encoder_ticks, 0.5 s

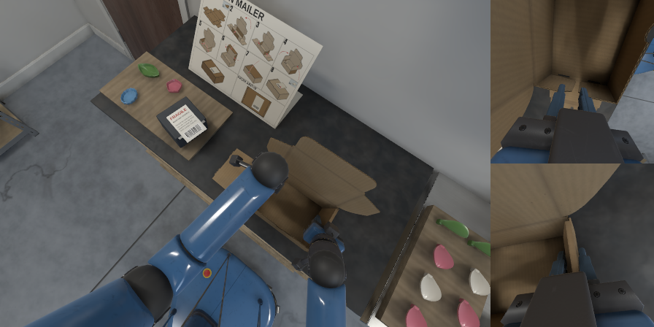R joints -29 -1 87 -17 -55 33, 507 -42 33, 57 3 -82, 3 -100 -2, 26. L joints -7 4 96 -2 -91 -84, 488 171 76, 15 1 -99, -99 1 -15, 28. Torso joints 845. Base. Camera 308 145 726, 28 16 -95, 61 -79 5
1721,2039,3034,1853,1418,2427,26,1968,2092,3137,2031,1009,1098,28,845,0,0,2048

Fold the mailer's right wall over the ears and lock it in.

1737,2037,3036,1855,1411,2410,0,1968,2097,3116,2032,1015,1101,30,844,0,0,2048
